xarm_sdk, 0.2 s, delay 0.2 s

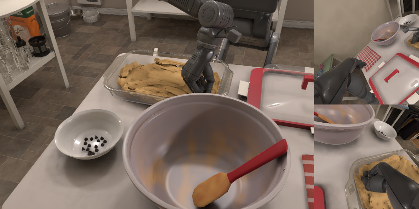R 622 53 20, -5 31 -95, 76 -61 -24, 0, tips 34 67 100, 20 42 63, 6 41 64, -10 38 58, -22 37 55. L 458 401 318, 0 0 -100, -100 0 0, 96, tips 15 12 123, 21 -106 124, 4 -106 125, -13 -107 122, -28 -104 102. Base. Camera 1280 257 558, -68 -37 -64, -44 90 -6
right.set_servo_cartesian([622.3, 52.8, 20.3, -165.5, -11.7, 48.1])
right.set_gripper_position(0)
right.move_thumb(33.8, 67.1, 100.4)
right.move_index(20.5, 42.1, 63.3)
right.move_middle(6.0, 40.6, 64.3)
right.move_ring(-9.8, 37.6, 58.2)
right.move_little(-22.0, 37.1, 54.7)
left.set_servo_cartesian([457.9, 401.2, 317.8, 179.9, -0.1, -89.9])
left.set_gripper_position(850)
left.move_thumb(15.0, 12.0, 123.1)
left.move_index(21.1, -105.7, 124.2)
left.move_middle(4.0, -106.2, 125.3)
left.move_ring(-12.5, -106.9, 121.5)
left.move_little(-28.1, -104.4, 102.2)
base.move(0.0, 0.0, 0.0)

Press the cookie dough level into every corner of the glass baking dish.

right.set_servo_cartesian([594.6, 46.1, 48.8, -164.8, -11.5, 40.4])
right.move_thumb(33.6, 63.2, 104.7)
right.move_index(20.5, 41.8, 63.2)
right.move_middle(5.9, 39.9, 63.9)
right.move_ring(-10.2, 37.9, 58.2)
right.move_little(-21.8, 37.1, 54.7)
left.set_servo_cartesian([457.7, 401.3, 318.8, 180.0, -0.1, -90.0])
base.move(0.2, 0.1, 0.0)
